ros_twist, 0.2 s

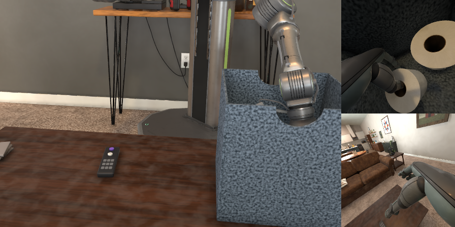R 704 86 690, 21 70 -68, 97 -22 8, 114, tips 18 -13 147, 25 124 148, 5 125 149, -15 125 145, -33 123 122. L 393 868 78, -28 -13 -95, -50 -83 26, 30, tips 17 -32 148, 25 -81 149, 5 -77 148, -15 -74 145, -33 -77 130. Camera 1139 1248 567, -58 -72 -38, -78 62 1

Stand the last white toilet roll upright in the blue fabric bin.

right_twist: {linear: {x: 0.000, y: 0.000, z: 0.000}, angular: {x: 0.00, y: 0.00, z: 0.00}}
right_gripper: {position: 0.114}
right_thumb: {thumb_x: 0.000, thumb_y: 0.000, thumb_z: 0.000}
right_index: {index_x: 0.000, index_y: 0.000, index_z: 0.000}
right_middle: {middle_x: 0.000, middle_y: 0.000, middle_z: 0.000}
right_ring: {ring_x: 0.000, ring_y: 0.000, ring_z: 0.000}
right_little: {little_x: 0.000, little_y: 0.000, little_z: 0.000}
left_twist: {linear: {x: 0.000, y: 0.000, z: 0.000}, angular: {x: 0.00, y: 0.00, z: 0.00}}
left_gripper: {position: 0.032}
left_thumb: {thumb_x: -0.001, thumb_y: 0.013, thumb_z: 0.002}
left_index: {index_x: 0.000, index_y: -0.008, index_z: 0.000}
left_middle: {middle_x: 0.000, middle_y: -0.005, middle_z: 0.000}
left_ring: {ring_x: 0.000, ring_y: -0.010, ring_z: 0.000}
left_little: {little_x: 0.000, little_y: -0.010, little_z: 0.000}
